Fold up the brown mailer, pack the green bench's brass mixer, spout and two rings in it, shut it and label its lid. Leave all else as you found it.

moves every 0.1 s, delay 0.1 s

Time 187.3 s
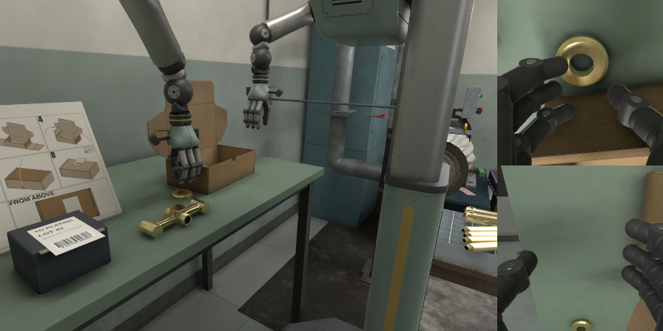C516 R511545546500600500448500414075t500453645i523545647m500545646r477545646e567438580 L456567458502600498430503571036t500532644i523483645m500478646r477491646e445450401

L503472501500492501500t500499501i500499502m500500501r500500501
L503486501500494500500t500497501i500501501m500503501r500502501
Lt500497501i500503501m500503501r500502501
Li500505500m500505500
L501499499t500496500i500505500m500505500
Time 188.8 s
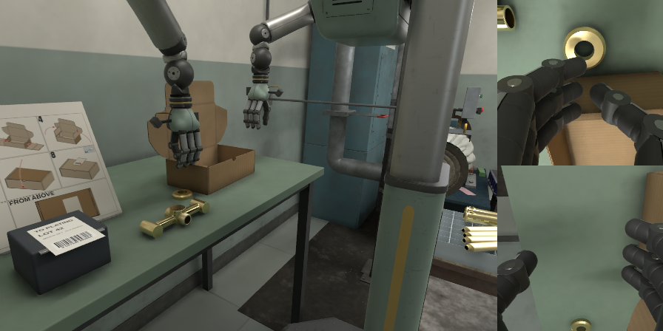C516 R511545547500600500448500414075t500453645i523545647m500545646r477545646e567438580 L457560458502600498424502566003t500516645i523496647m500495647r477496646e444447399

L503508493500498500500t500502500i500487500m500488500r500487500
L504513490t500507500i500485500m500485500r500485500
L505515488500498500500i500489500
L505515489500497500500
L504515491
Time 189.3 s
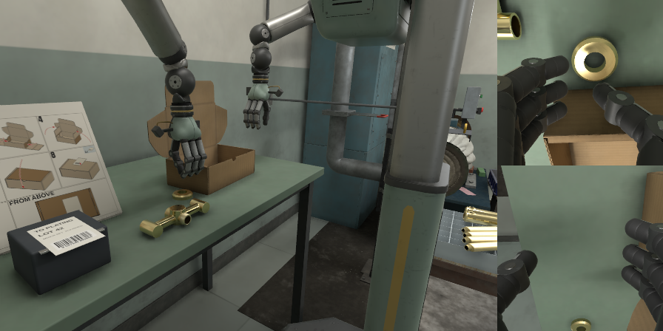C516 R511545546500600500448500414075t500453645i523545647m500545646r477545646e567438580 L459567453502600498422503562024t500522645i523480647m500480647r477480646e445451396

L503515494500499499500
L502514496
L501513498
L501513500
L501511500
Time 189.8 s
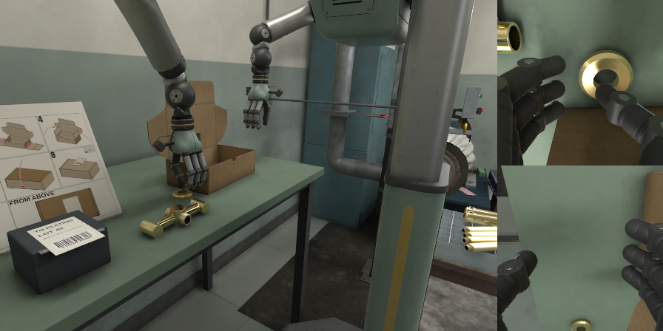C516 R511545547500600500448500414075t500453645i523545647m500545646r477545646e567438580 L459575452503600498421504562026t500523645i523479647m500479647r477480646e446456397

L501505500
hold
L501499499
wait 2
L501501500
L501504500
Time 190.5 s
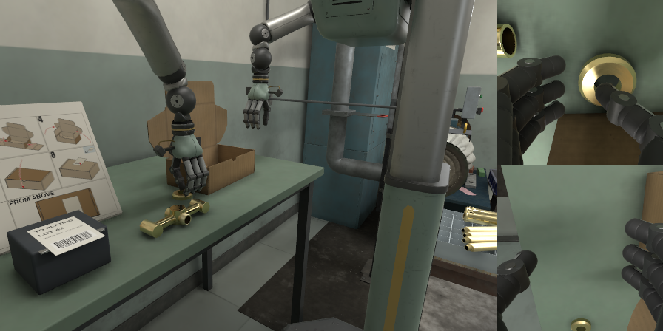C516 R511545546500600500448500414075t500453645i523545647m500545646r477545646e567438580 L459576452503600498421504562026t500523645i523479647m500479647r477479646e446457397

L501506500
L501507499
L501507499
L501506500
L501505500
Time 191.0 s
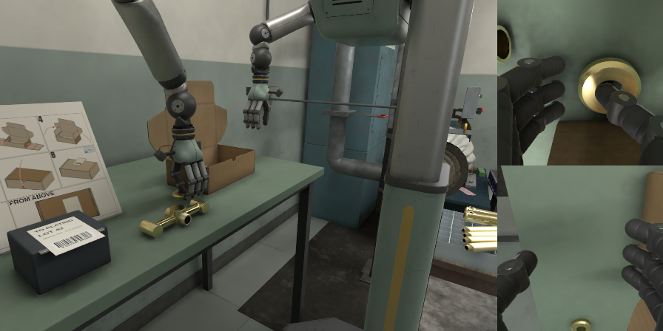C516 R511545547500600500448500414075t500453645i523545647m500545646r477545646e567438580 L459580452503600498422504562026t500523645i523479647m500479647r477479646e447460398

L501504499
hold
hold
Lt500499501i500502500m500502500r500501500
Lt500496501i500505500m500506500r500505500
hold
